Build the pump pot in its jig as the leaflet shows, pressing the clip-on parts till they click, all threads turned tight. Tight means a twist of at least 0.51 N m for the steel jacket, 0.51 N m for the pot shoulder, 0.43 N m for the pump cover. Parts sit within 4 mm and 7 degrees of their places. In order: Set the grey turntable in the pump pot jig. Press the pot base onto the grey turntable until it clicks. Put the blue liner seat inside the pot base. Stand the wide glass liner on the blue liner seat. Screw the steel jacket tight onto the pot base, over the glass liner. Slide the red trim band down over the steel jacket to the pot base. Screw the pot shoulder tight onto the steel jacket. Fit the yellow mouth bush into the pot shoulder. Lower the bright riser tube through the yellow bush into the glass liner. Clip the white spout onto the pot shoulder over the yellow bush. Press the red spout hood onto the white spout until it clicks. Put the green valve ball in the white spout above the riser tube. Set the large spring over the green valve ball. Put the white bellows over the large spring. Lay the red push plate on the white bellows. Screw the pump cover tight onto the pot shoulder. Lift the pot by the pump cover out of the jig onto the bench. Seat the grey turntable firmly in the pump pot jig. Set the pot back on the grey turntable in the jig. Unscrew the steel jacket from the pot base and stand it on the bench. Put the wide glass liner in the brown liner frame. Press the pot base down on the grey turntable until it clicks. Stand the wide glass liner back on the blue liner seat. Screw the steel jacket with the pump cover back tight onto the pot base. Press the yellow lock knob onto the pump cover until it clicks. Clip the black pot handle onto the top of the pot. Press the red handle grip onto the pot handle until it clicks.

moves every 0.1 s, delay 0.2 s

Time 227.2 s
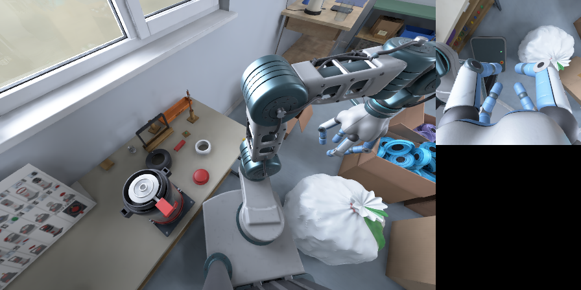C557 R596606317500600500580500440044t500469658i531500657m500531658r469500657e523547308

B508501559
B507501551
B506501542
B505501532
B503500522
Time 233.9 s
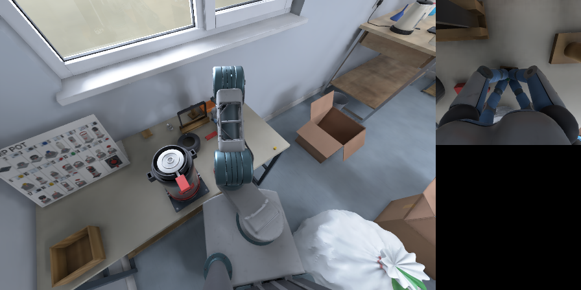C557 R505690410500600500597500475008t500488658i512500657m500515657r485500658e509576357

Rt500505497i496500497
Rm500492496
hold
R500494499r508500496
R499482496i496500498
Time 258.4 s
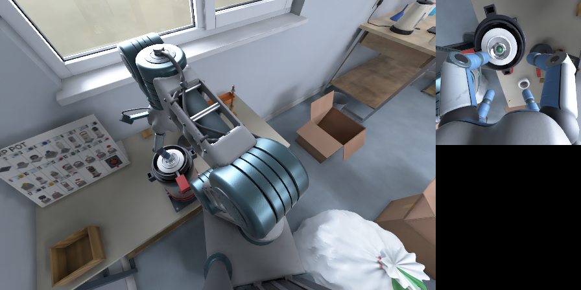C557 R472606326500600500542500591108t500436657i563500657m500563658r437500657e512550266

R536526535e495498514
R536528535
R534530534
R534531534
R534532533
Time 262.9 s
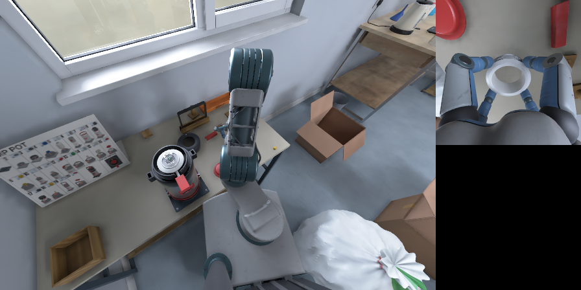C557 R521675373500600501542499591082t500450657i551500657m500551657r449500657e518550327

R481455481
R479456479
R477458477e487498453
R475460476
R473462475
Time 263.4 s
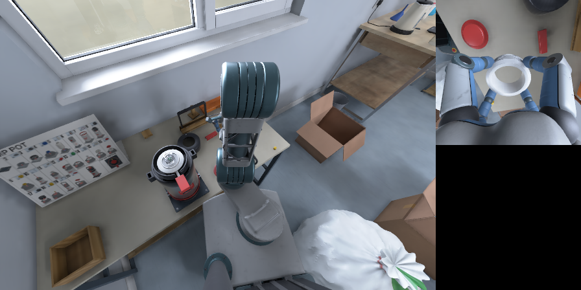C557 R512650364500600501543499590082t500450657i551500657m500551657r448500657e512546300

R473463474
R473464473
R471464472
R471466471
R470467471
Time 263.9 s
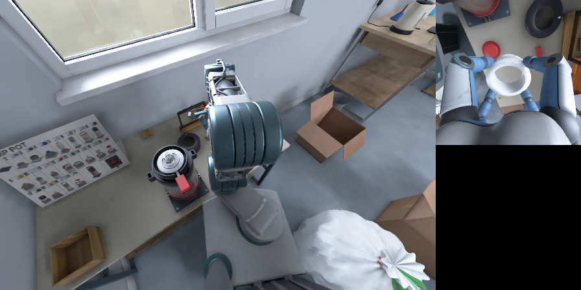C557 R498630350500600501543499590082t500450657i551500657m500551657r449500657e509548279

R470467471
R470467471
R469469470
R469470469
R468471469
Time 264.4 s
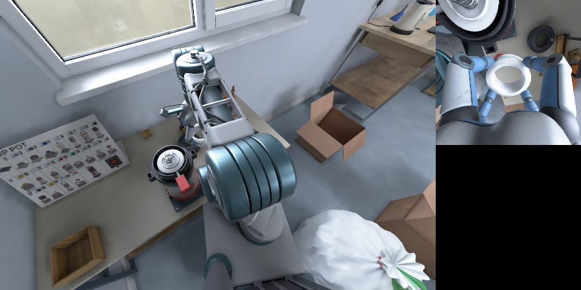C557 R482612335500600501543499590082t500450657i551500657m500551657r449500657e511550267

R467473469
R466478467
R467487467
R475507475
R485525486e499500493
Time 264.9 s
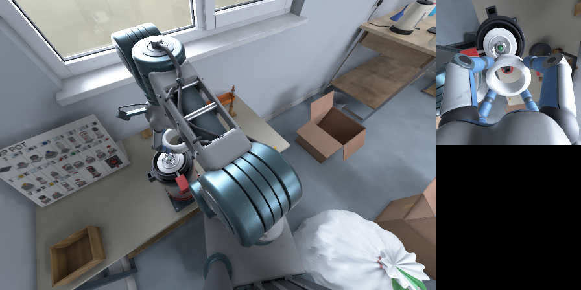C557 R464599318500600501543499590082t500450657i551500657m500551657r449500657e510549264

R493530495e497500491
R498525498e498500493
R500514499
hold
hold
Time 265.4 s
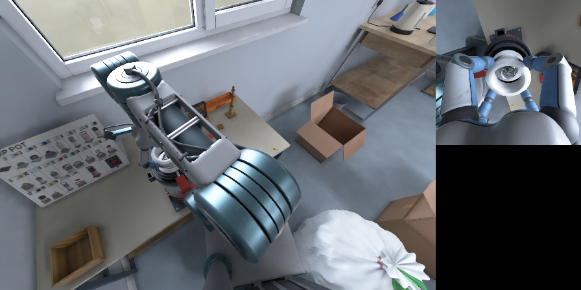C557 R459610312500600500543500590082t500450657i551500657m500551657r449500657e509549261

hold
R500501500
R500502500
R500504499
R500505499
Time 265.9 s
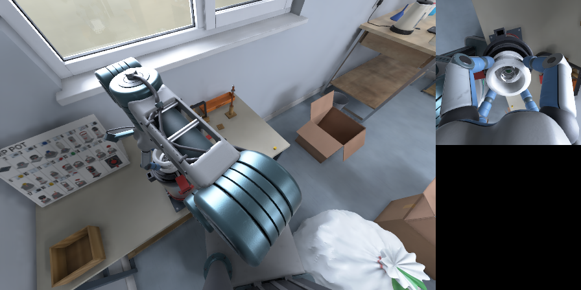C557 R459610312500600500543500590082t500450657i551500657m500551657r449500657e509549260

R500505500
R500504500
R500504500
R500505500
R500505500
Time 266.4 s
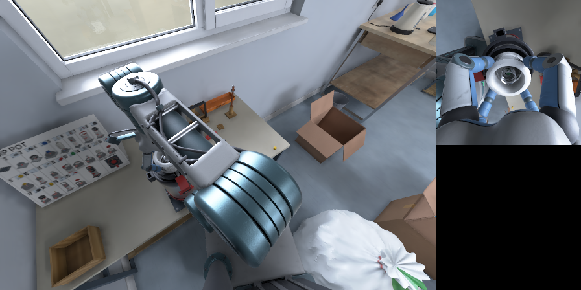C557 R459613312500600500543500591082t500450657i551500657m500551657r449500657e509549260

R501505500
R501503500
R500500500
hold
hold
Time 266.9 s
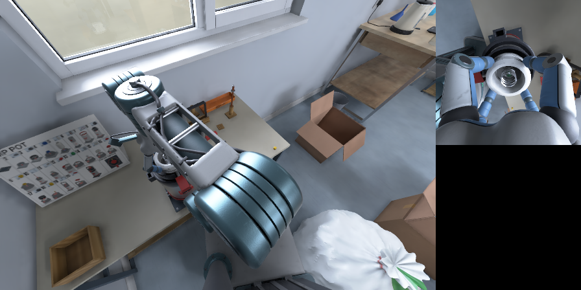C557 R459614312500600500542500591082t500450657i551500657m500551657r449500657e509549260

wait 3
Rt500512498i480500496m500481496r520500496
Rt500505499i491500499m500492499r509500499
Rt500499500i501500500m500501500r499500500
Rt500497500i503500500m500503500r497500500
Rt500496500i504500500m500504500r496500500
Rt500490500i509500500m500509500r491500500
hold
Ri506500500r494500500
Rt500498500r498500500
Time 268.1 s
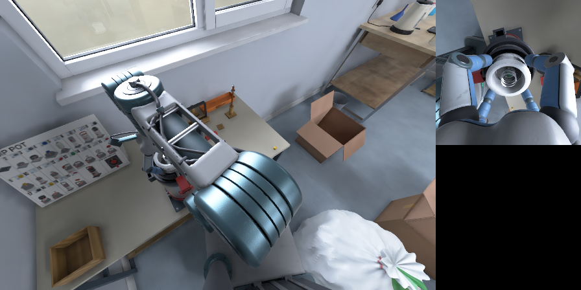C557 R459614312500600500542500591100t500440657i559500657m500559657r441500657e509549260

hold
R501499500
R501493500
R500484500
R500480500
R500483500
